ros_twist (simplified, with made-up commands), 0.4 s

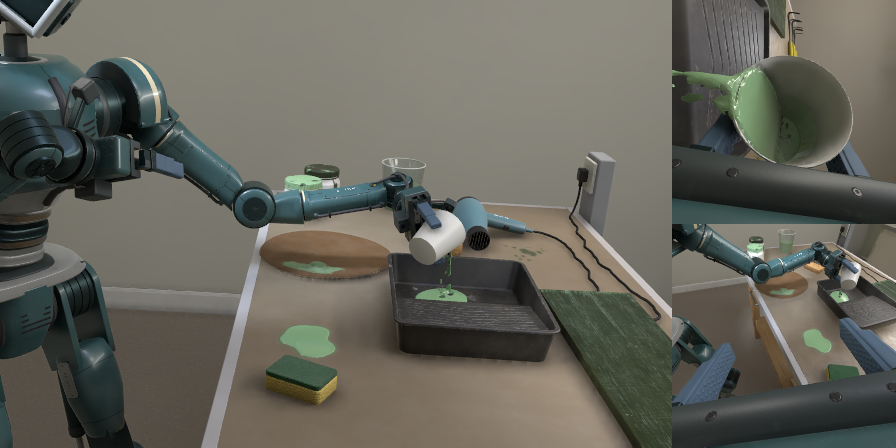R 437 -102 331, -17 91 -37, 92 29 27, 110. L 617 460 139, 77 -61 -18, -2 -31 95, 72. Camera 1249 -824 626, -53 79 -31, 82 57 6

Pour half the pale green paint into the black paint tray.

right_twist: {linear: {x: 0.000, y: 0.000, z: 0.000}, angular: {x: 0.00, y: 0.00, z: 0.00}}
right_gripper: {position: 0.110}
left_twist: {linear: {x: 0.000, y: 0.000, z: 0.000}, angular: {x: 0.00, y: 0.00, z: 0.00}}
left_gripper: {position: 0.070}
